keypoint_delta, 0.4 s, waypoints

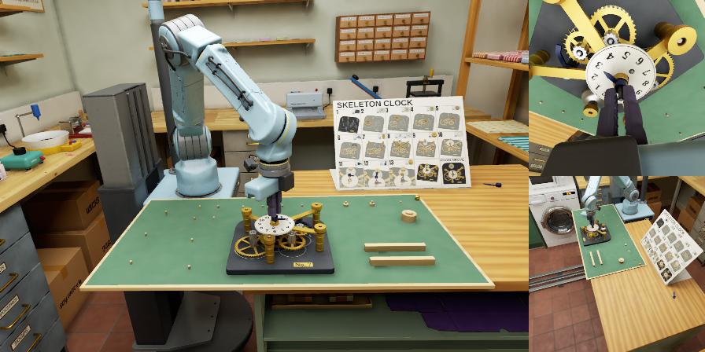R 8 369 702, 0 100 0, -64 0 -77, 7. Base. Camera 482, -2 38 93, 100 5 0

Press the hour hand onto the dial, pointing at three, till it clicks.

R500504500502501504497501497
